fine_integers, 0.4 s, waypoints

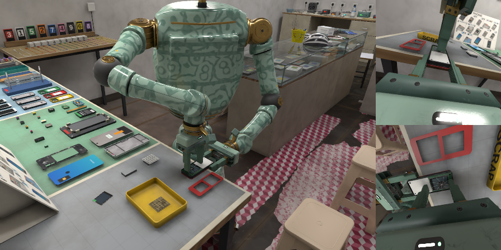R 492 -108 32, 1 1 -100, 59 -81 0, 49. L 459 -59 0, 58 -81 3, -81 -58 1, 50. Base. Camera 1198 -255 559, -87 16 -47, 17 99 1
49243,-10800,3222,-29870,-9717,-239,4925,45882,-5881,-18,16261,-8289,16654,4953,0,0,0

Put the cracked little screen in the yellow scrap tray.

49249,-10832,2954,-29852,-9725,-251,4926,45887,-5886,-57,16280,-8261,16636,4042,5,-1,3
